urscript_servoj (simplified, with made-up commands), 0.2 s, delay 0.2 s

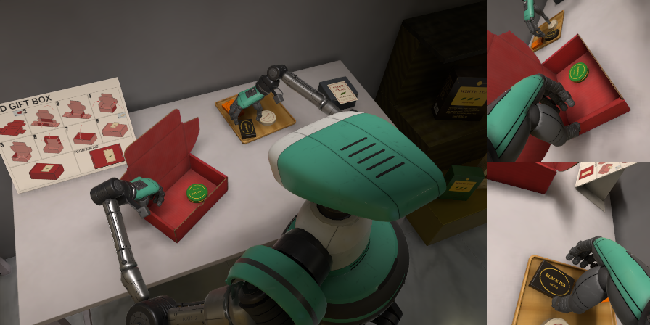R joints 41 48 -18 71 79 -75 -54, 565 -382 65, 0 0 -100, 65 76 0, 67, tips 15 6 125, 21 88 126, 4 88 125, -12 89 122, -28 90 109. L joints 53 33 -36 87 81 -87 -53, 525 122 123, 1 0 -100, -6 100 0, 28, tips 14 -25 124, 21 -68 125, 4 -69 126, -13 -69 122, -27 -70 109. Torso joints 247. Base. Camera -86 480 1174, 38 -49 -78, -78 -62 1
right: servoj([0.7143, 0.8409, -0.3188, 1.2370, 1.3870, -1.3064, -0.9433])
right: rq_move(78)
right: set_thumb([0.015, 0.006, 0.125])
right: set_index([0.021, 0.088, 0.126])
right: set_middle([0.004, 0.088, 0.125])
right: set_ring([-0.012, 0.089, 0.122])
right: set_little([-0.028, 0.090, 0.109])
left: servoj([0.9325, 0.5677, -0.6322, 1.5109, 1.4083, -1.5196, -0.9189])
left: rq_move(182)
left: set_thumb([0.014, -0.025, 0.124])
left: set_index([0.021, -0.068, 0.125])
left: set_middle([0.004, -0.069, 0.126])
left: set_ring([-0.013, -0.069, 0.122])
left: set_little([-0.027, -0.070, 0.109])
set_torso([0.247])
set_base([0.000, 0.000, 0.0000])

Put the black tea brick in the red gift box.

right: servoj([0.6721, 0.8150, -0.3184, 1.1859, 1.3848, -1.2528, -1.0082])
right: set_middle([0.004, 0.089, 0.125])
left: rq_move(181)
left: set_thumb([0.015, -0.025, 0.124])
left: set_middle([0.004, -0.068, 0.126])
set_base([0.000, 0.000, 0.0002])
